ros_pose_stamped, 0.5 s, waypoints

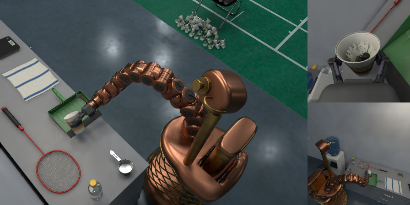R 557 488 117, 1 99 -16, 64 -13 -76, 77. Camera -172 774 1383, 33 -47 -82, -72 -69 10
pose: {position: {x: 0.5572, y: 0.4884, z: 0.1174}, orientation: {x: -0.718, y: -0.258, z: -0.224, w: 0.606}}
gripper: {position: 0.0765}

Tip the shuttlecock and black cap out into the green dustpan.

pose: {position: {x: 0.5981, y: 0.4990, z: 0.1071}, orientation: {x: -0.753, y: -0.144, z: -0.195, w: 0.611}}
gripper: {position: 0.0697}
